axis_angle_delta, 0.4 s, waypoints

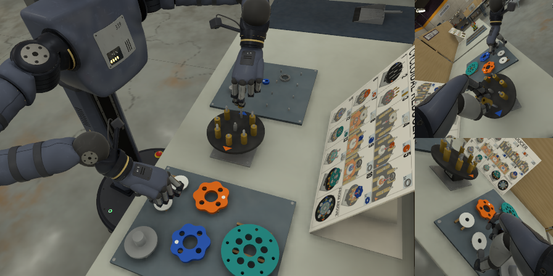R 449 -285 33, 0 0 -100, 90 43 0, 32, tips 15 15 108, 16 79 109, 6 43 75, -10 40 66, -22 39 60. L 516 23 131, 0 -6 -100, -26 96 -6, 6, tips 15 -36 124, 24 -57 125, 7 -56 126, -10 -43 56, -22 -42 51. Base. Camera 830 -571 707, -41 55 -73, 85 51 -9

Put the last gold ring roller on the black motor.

right position: 0.0 0.0 0.0; gripper: 3.2; thumb: 0.0 0.0 0.0; index: 0.0 0.0 0.0; middle: 0.0 0.0 0.0; ring: 0.0 0.0 0.0; little: 0.0 0.0 0.0
left position: 0.0 0.0 -0.2; rotation: -0.55 -0.66 -0.51 0.2; gripper: 0.0; thumb: 0.1 -1.8 -0.7; index: -0.2 0.8 -0.3; middle: -0.1 1.0 -0.5; ring: 0.0 0.1 0.0; little: 0.1 0.1 0.0
base: 0.0 0.0 0.0
